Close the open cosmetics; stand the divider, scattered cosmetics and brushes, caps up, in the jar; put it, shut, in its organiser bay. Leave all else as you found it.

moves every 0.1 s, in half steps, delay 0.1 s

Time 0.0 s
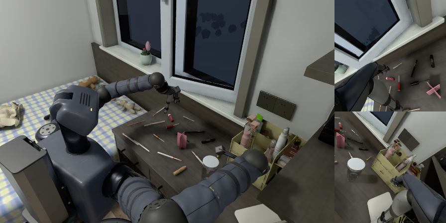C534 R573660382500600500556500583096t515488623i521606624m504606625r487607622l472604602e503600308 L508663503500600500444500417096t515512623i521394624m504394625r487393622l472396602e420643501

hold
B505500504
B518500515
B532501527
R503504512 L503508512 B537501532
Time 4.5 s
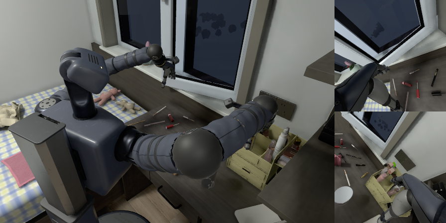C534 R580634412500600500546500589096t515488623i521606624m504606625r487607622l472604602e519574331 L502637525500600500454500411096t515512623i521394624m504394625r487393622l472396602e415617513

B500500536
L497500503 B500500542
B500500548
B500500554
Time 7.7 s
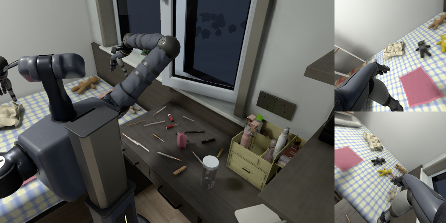C534 R431634548500600500418500557096t515488623i521606624m504606625r487607622l472604602e504574476 L309637485500600500582500443096t515512623i521394624m504394625r487393622l472396602e309618397

B521500499
B536500499
B547500500
R490502507 B549500500
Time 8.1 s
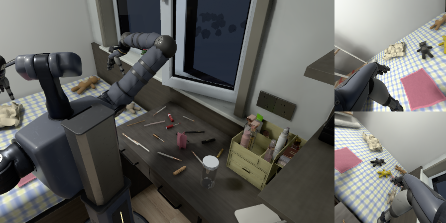C534 R426634552499600500418499557096t515488623i521606624m504606625r487607622l472604602e497574481 L303636489499600500582501443096t515512623i521394624m504394625r487393622l472396602e302617402

B543500500
B530500500
B513500499
B502500497
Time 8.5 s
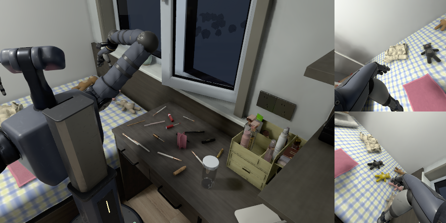C534 R408635564500600499418501557096t515488623i521606624m504606625r487607622l472604602e481574492 L286638501501600499582499443096t515512623i521394624m504394625r487393622l472396602e287618413

B499500491
B499500484
B500500477
R499502502 L498502504 B500500471
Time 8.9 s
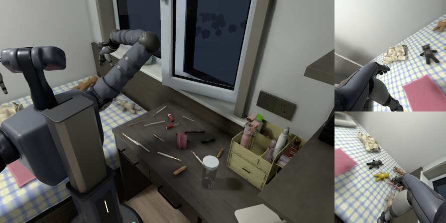C534 R413634563500600500420500559096t515488623i521606624m504606625r487607622l472604602e483574490 L289637503500600500581500441096t515512623i521394624m504394625r487393622l472396602e287617416

R503500499 B500500465
L504498500 B500500460
B500500454
B500500449
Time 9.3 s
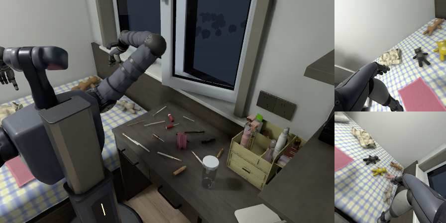C534 R429634562500600500426500567096t515488623i521606624m504606625r487607622l472604602e491574482 L299637515500600500574500433096t515512623i521394624m504394625r487393622l472396602e288617429

R502500501 B500500444
B500500439
L503498499 B500500435
B500500431
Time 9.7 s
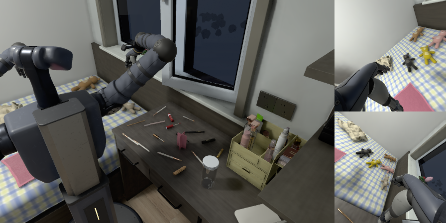C534 R454634556500600500439500579096t515488623i521606624m504606625r487607622l472604602e502574466 L318637532500600500561500421096t515512623i521394624m504394625r487393622l472396602e293617449

B500500427
B500500424
R501500498 B500500422
B500500420
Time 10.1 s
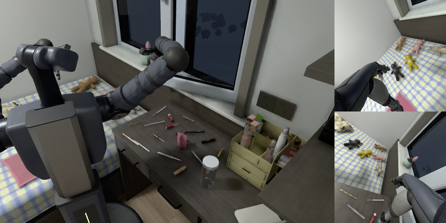C534 R485634541500600500458500591096t515488623i521606624m504606625r487607622l472604602e512574443 L348637549500600500542500409096t515512623i521394624m504394625r487393622l472396602e304617473

B500500418
B500500417
B500500416
B500500416
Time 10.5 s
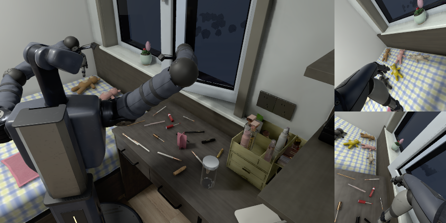C534 R515634517500600500482500598096t515488623i521606624m504606625r487607622l472604602e516574416 L384637559500600500519500402096t515512623i521394624m504394625r487393622l472396602e323617496

B500500417
B500500418
B500500419
B500500421
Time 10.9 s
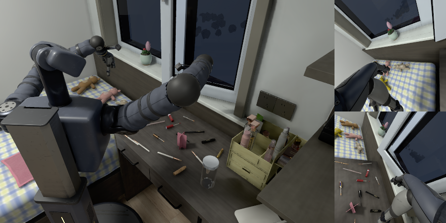C534 R539634486500600500507500600096t515488623i521606624m504606625r487607622l472604602e514574388 L422637559500600500493500400096t515512623i521394624m504394625r487393622l472396602e347617514

B500500424
B500500428
B500500431
B500500435
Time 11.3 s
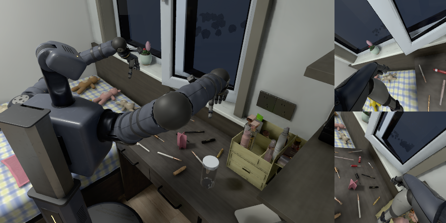C534 R554634449500600500533500594096t515488623i521606624m504606625r487607622l472604602e503574358 L460637550500600500467500405096t515512623i521394624m504394625r487393622l472396602e379617527

B500500439
B500500444
R499500502 B500500448
B500500454
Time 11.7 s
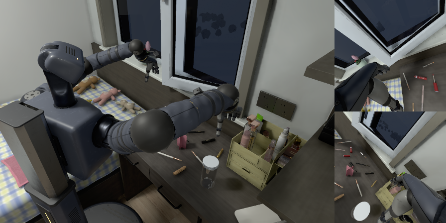C534 R558634424500600500548500588096t515488623i521606624m504606625r487607622l472604602e494574345 L482637539500600500452500412096t515512623i521394624m504394625r487393622l472396602e395617529

B500500460
L497500501 B500500466
R499498502 B500500472
B500500478
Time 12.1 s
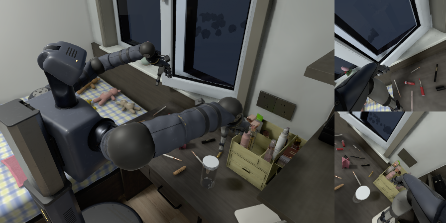C534 R558634405500600500559500581096t515488623i521606624m504606625r487607622l472604602e485574334 L498637528500600500441500419096t515512623i521394624m504394625r487393622l472396602e410617530

R499500502 L499500502 B500500484
R498500504 L498500504 B500500491
hold
hold
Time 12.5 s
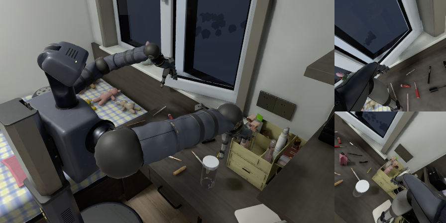C534 R558634397500600500563500578096t515488623i521606624m504606625r487607622l472604602e481574330 L504637524500600500437500422096t515512623i521394624m504394625r487393622l472396602e416617529

hold
hold
R501500498
hold
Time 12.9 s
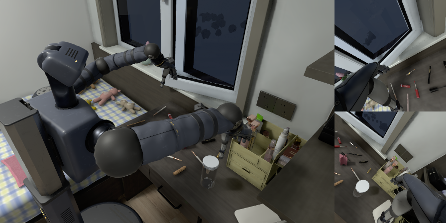C534 R558634398500600500563500578096t515488623i521606624m504606625r487607622l472604602e481574330 L504637524500600500437500422096t515512623i521394624m504394625r487393622l472396602e416618529

hold
hold
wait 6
R500502504504500500500
R501508512511498500500
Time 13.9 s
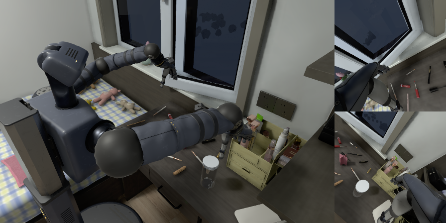C534 R558634398500600500563500578096t515488623i521606624m504606625r487607622l472604602e482574330 L504637524500600500437500422096t515512623i521394624m504394625r487393622l472396602e416618530

R504512520519498502500
R505516527525498503500e520532480
R507518534531498503500e523540479
R508520545536498503500e530552476
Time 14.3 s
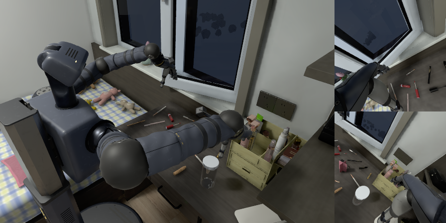C534 R559637403498599516562488578096t515488623i521606624m504606625r487607622l472604602e486582326 L504637524500600500437500422096t515512623i521394624m504394625r487393622l472396602e416618530

R507520556542498504500e538564475
R509520563546500505500e545570479
R510518570548502506500e552578486
R509516581547504508500
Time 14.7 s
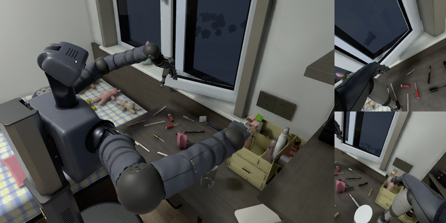C534 R561641417495588547562466571096t515488623i521606624m504606625r487607622l472604602e496597321 L504637524500600500437500422096t515512623i521394624m504394625r487393622l472396602e416617530

R505516590546506510500
R501516599543506513500
R495516608539506516500
R486518612532506517500
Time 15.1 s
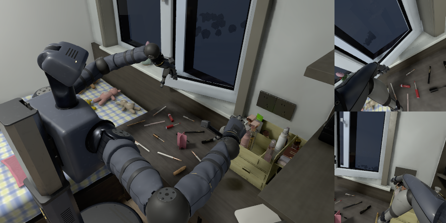C534 R562643436491569572567451556096t515488623i521606624m504606625r487607622l472604602e506612323 L504637524500600500437500422096t515512623i521394624m504394625r487393622l472396602e416618530

R475518618523506517500
R462522621514504517500e574554573 Le499500502
R449526622506502516500e572548583
R435526618496500514500e568530592
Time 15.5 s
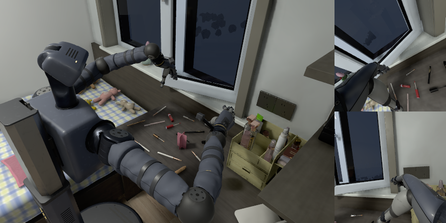C534 R557647462486553584576452544096t515488623i521606624m504606625r487607622l472604602e523626335 L504637524500600500437500422096t515512623i521394624m504394625r487393622l472396602e416617530

R424534608487498509500e560510600 Le497498501
R419536597479496503500e554494604
R414538582470494498500e542480605 Le501500498
R415544562464492492500e532470603 Le501498498
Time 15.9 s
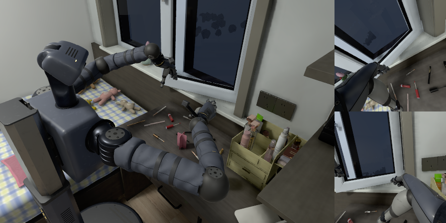C534 R540655487480559578578461549096t515488623i521606624m504606625r487607622l472604602e537629357 L504637524500600500437500422096t515512623i521394624m504394625r487393622l472396602e416617530

R421542543462492487500e522460596
R430542528462494483500e514452590
R441542513462494478500e506446584
R456538500461494476500e498448576
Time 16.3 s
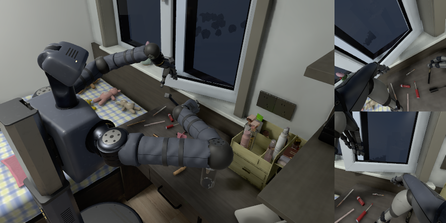C534 R523665496483580558572471563096t515488623i521606624m504606625r487607622l472604602e542621379 L504637524500600500437500422096t515512623i521394624m504394625r487393622l472396602e416617530

R469532490463496475500e492444567
R479528484468498474500e490448557
R489520482471498476500e487454547
R494514480474498479500e488462536
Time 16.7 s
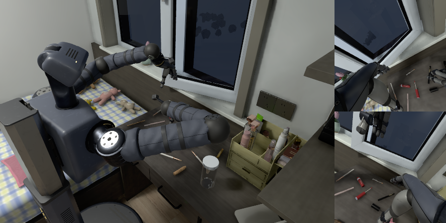C534 R516674494498594533565476572096t515488623i521606624m504606625r487607622l472604602e541610394 L504637524500600500437500422096t515512623i521394624m504394625r487393622l472396602e416617530

R498510481479500484500e487468529
R500506487486500487500e487472523
R501502492491500491500e494484513
hold
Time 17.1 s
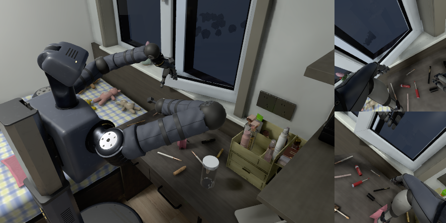C534 R516676489511598518562479576096t515488623i521606624m504606625r487607622l472604602e538602400 L504637524500600500437500422096t515512623i521394624m504394625r487393622l472396602e416617530

hold
hold
hold
Li501500500r500511501l500502501
R498500499 Li502500500m501500500r500542494l502524507
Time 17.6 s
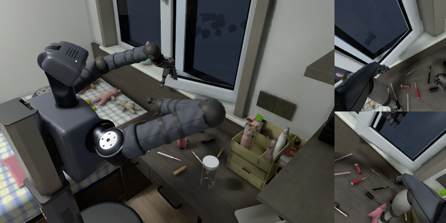C534 R517676489512598516562480576096t515488623i521606624m504606625r487607622l472604602e538602401 L504637524500600500437500422096t515512623i521394624m504394625r487393622l472396602e416617530

Li502500500m502500500r502563467l506554496
Lr503550448l507560468
Ll505537455
Ll501510466
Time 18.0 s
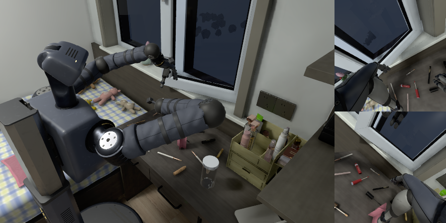C534 R516676489512598516562480576096t515488623i521606624m504606625r487607622l472604602e538602401 L504637524500600500437500422096t515512623i523394624m506394625r489458590l477451596e416617530

Ll500500486
Lr500499495l500499494
hold
Ri501500500r500489501l500498501
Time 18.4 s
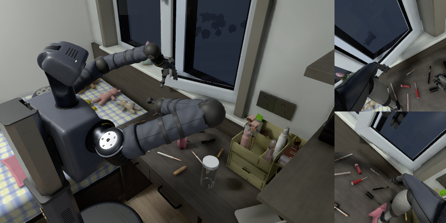C534 R516676489512598516562480576096t515488623i521606624m504606625r487607622l472604602e538602401 L504637524500600500437500422096t515512623i523394624m506394625r490460568l479461561e416617530

Ri502500500m501500500r500458494l502476507
Ri502500500m502500500r502437467l506446496
Rm502500500r503451448l507440468
Rl505463455
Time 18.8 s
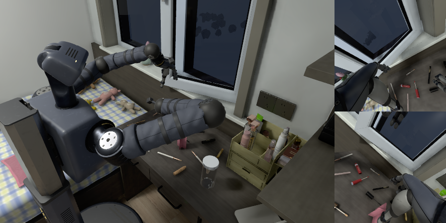C534 R516676489512598516562480576096t515488623i523605624m505606625r488561612l474575609e538602401 L504637524500600500437500422096t515512623i523394624m506394625r490460566l479461560e416617530

Rl501490466
Rl500500486
Rt500501500i500498501m500499500r500500495l500501494 Lt500499500i501502500m500501500
R506502501500506500500t500509501i500488501m500491500 Lt500491501i500512501m500509500
